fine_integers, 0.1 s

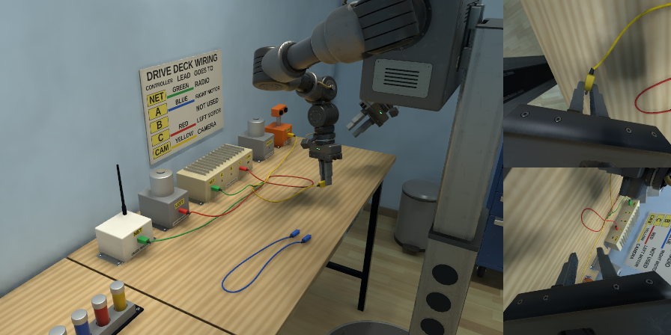R 287 -276 175, 55 47 -68, 31 65 70, 36. L 278 -37 79, -19 16 -97, 84 -48 -25, 12. Base. Camera -166 1094 681, 49 -76 -42, -84 -54 0
28681,-27646,17470,7145,24401,9207,3603,27756,-3748,7926,-25153,-14488,1274,1208,0,0,0

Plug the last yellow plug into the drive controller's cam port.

28672,-27680,17509,7142,24397,9209,3603,29994,-4552,8575,-21915,-17707,2556,3,-2,0,1
